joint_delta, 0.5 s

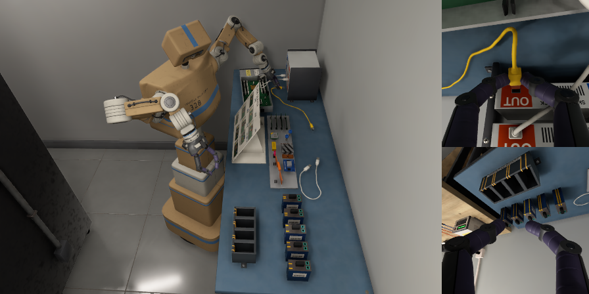R joints -12 126 36 116 -67 12 57, 432 -417 325, 56 -5 -83, 9 100 0, 25, tips 0 -21 146, 0 21 146. L joints 49 113 -79 124 -30 -22 33, 285 590 76, 51 23 -83, -44 90 -2, 11, tips 0 14 146, 0 -14 146. Torso joints 544. Base. Camera 940 -1086 1248, -41 59 -69, 85 52 -6

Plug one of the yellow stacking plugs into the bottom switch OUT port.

R500500500500500500500499t500500500i500500500 L495469543482440484525489t500489496i500515494 B500500500
